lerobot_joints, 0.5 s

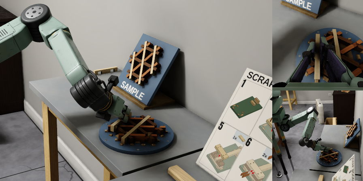R joints 6 117 103 109 110 104 -129, 659 -343 59, 77 24 -60, 31 -95 1, 11. Torso joints 580. Base. Camera -141 -1169 609, 67 64 -38, 71 -71 4
{"j1.pos": 5.5, "j2.pos": 116.7, "j3.pos": 102.7, "j4.pos": 109.4, "j5.pos": 110.0, "j6.pos": 104.0, "j7.pos": -128.6, "grip.pos": 9, "t1.pos": 580.4, "forward.pos": 0.0, "left.pos": 0.0, "turn_left.pos": 0.0}

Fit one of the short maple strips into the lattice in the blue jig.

{"j1.pos": 5.9, "j2.pos": 115.5, "j3.pos": 104.0, "j4.pos": 109.6, "j5.pos": 111.1, "j6.pos": 103.6, "j7.pos": -129.7, "grip.pos": 0, "t1.pos": 580.4, "forward.pos": 0.0, "left.pos": 0.0, "turn_left.pos": 0.0}
